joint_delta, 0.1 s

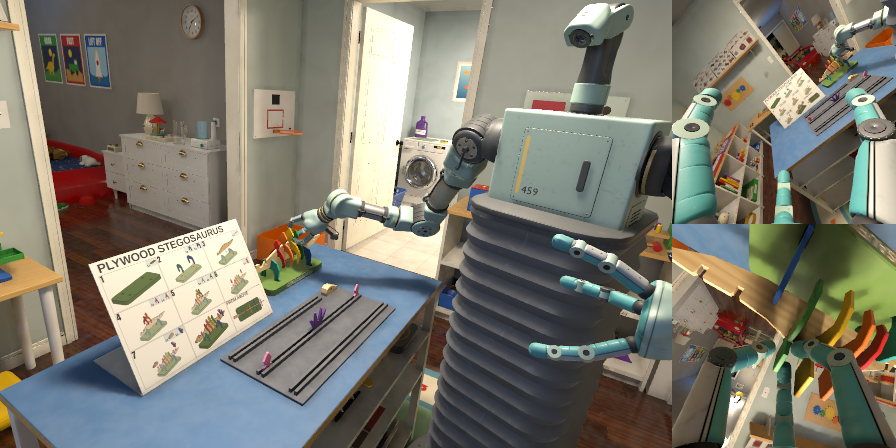R joints -25 28 52 99 28 -73 -29, 179 -770 146, 20 -73 -65, 97 26 1, 21, tips 0 -20 146, 14 9 146, -16 9 146. L joints 71 69 -90 111 -14 46 142, 437 148 415, 12 -99 -7, -98 -11 -16, 142, tips 0 82 147, 71 -41 147, -71 -41 147. Torso joints 488. Base. Camera 989 287 652, -65 -69 -32, -74 67 7

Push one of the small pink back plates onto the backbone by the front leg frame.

R489498515549530450509503t500500499i503501501m499500501
